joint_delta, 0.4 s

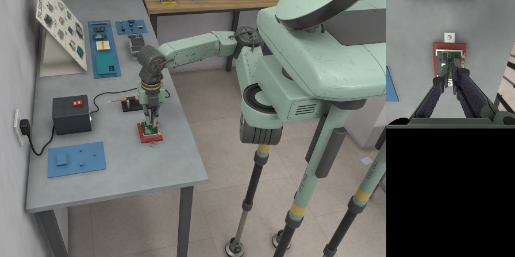R joints 107 99 -79 127 -77 92 110, 507 -255 59, 3 -1 -100, -100 -2 -3, 6. Torso joints 592. Base. Camera 661 719 921, -23 -70 -67, -97 25 6

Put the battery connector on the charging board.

R495499487494501503506494
